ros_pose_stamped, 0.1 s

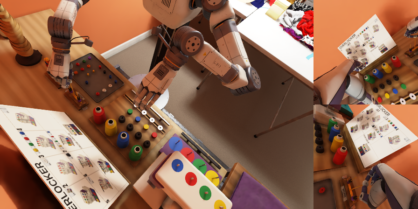R 633 -34 910, 0 0 -100, 77 64 0, 6, tips 18 32 107, 18 61 108, 6 43 67, -10 42 60, -22 41 55. L 501 290 1073, 0 0 -100, -100 0 0, 96, tips 15 12 123, 21 -106 124, 4 -106 125, -13 -107 122, -28 -104 102. Base. Camera 790 448 1550, -50 -19 -85, -65 73 22
right_pose: {position: {x: 0.6333, y: -0.0344, z: 0.9097}, orientation: {x: -0.425, y: -0.905, z: -0.002, w: 0.000}}
right_gripper: {position: 0.0059}
right_thumb: {thumb_x: 0.0184, thumb_y: 0.0315, thumb_z: 0.1065}
right_index: {index_x: 0.0178, index_y: 0.0615, index_z: 0.1081}
right_middle: {middle_x: 0.0063, middle_y: 0.0435, middle_z: 0.0673}
right_ring: {ring_x: -0.0098, ring_y: 0.0417, ring_z: 0.0597}
right_little: {little_x: -0.0216, little_y: 0.0405, little_z: 0.0546}
left_pose: {position: {x: 0.5006, y: 0.2904, z: 1.0734}, orientation: {x: 0.707, y: -0.707, z: 0.000, w: 0.000}}
left_gripper: {position: 0.0960}
left_thumb: {thumb_x: 0.0150, thumb_y: 0.0120, thumb_z: 0.1231}
left_index: {index_x: 0.0211, index_y: -0.1057, index_z: 0.1242}
left_middle: {middle_x: 0.0040, middle_y: -0.1062, middle_z: 0.1253}
left_ring: {ring_x: -0.0126, ring_y: -0.1069, ring_z: 0.1215}
left_little: {little_x: -0.0282, little_y: -0.1044, little_z: 0.1022}
base: {forward: 0.0000, left: 0.0000, turn_left: 0.000}

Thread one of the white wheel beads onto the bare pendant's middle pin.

right_pose: {position: {x: 0.6333, y: -0.0344, z: 0.9077}, orientation: {x: -0.425, y: -0.905, z: -0.002, w: 0.000}}
right_gripper: {position: 0.0029}
right_thumb: {thumb_x: 0.0184, thumb_y: 0.0330, thumb_z: 0.1059}
right_index: {index_x: 0.0179, index_y: 0.0586, index_z: 0.1068}
right_middle: {middle_x: 0.0062, middle_y: 0.0435, middle_z: 0.0672}
right_ring: {ring_x: -0.0099, ring_y: 0.0410, ring_z: 0.0602}
right_little: {little_x: -0.0210, little_y: 0.0402, little_z: 0.0549}
left_pose: {position: {x: 0.5004, y: 0.2904, z: 1.0736}, orientation: {x: 0.707, y: -0.707, z: 0.000, w: 0.000}}
